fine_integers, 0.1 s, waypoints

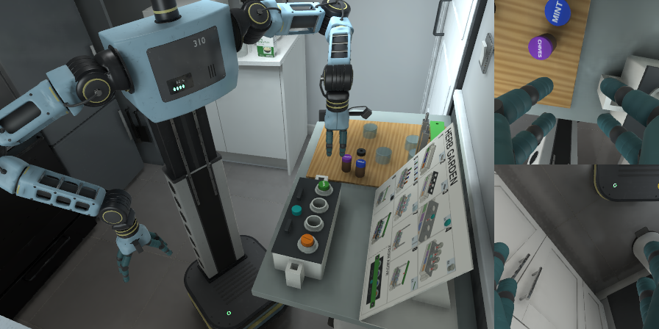R 211 -319 -5, 0 0 -100, 0 100 0, 112, tips 19 -66 131, 19 66 131, -19 66 131, -19 -66 131. L 348 295 140, 0 -1 -100, 69 -73 1, 39, tips 18 28 131, 19 -28 131, -19 -28 131, -19 28 131. Base. Camera 906 -323 761, -68 38 -62, 57 81 -14
21129,-31878,-516,17,-31399,-19,11170,1858,-6586,13115,1857,6575,13119,-1857,6574,13120,-1857,-6571,13121,34771,29542,14038,29150,11559,-13,3938,1844,2782,13108,1857,-2775,13122,-1857,-2761,13105,-1857,2770,13091,0,0,0

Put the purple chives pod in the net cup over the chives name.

21176,-31914,-538,21,-31409,-24,11170,1858,-6583,13116,1857,6567,13123,-1857,6567,13123,-1857,-6567,13123,32871,34252,10781,29385,11001,10,4013,1845,2835,13127,1857,-2837,13119,-1857,-2763,13126,-1857,2695,13062,-15,20,2
